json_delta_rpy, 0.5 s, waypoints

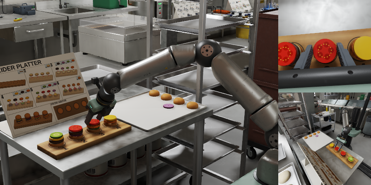R 710 283 72, 57 1 -82, 1 -100 0, 50. Camera -555 1243 725, 68 -66 -32, -69 -72 0

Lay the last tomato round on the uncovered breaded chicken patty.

{"arm": {"position": {"x": 0.1, "y": -1.3, "z": 1.1}, "rotation": {"roll": 0.0, "pitch": -0.3, "yaw": -0.8}, "grip": 0.60}}
